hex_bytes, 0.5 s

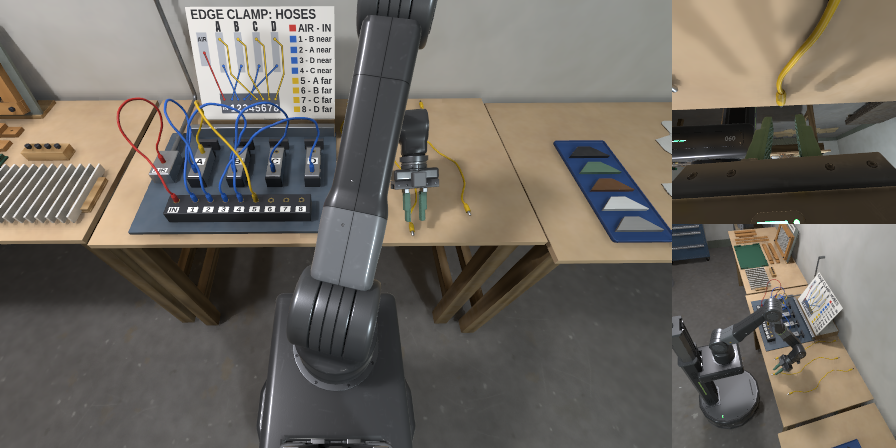R 202 644 474, 7 71 -70, 100 1 10, 26. Base. Head 0 55. Camera 1514, 0 82 57, 100 0 0

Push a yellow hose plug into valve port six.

80B7EE7FC800800800C2A800800800800800
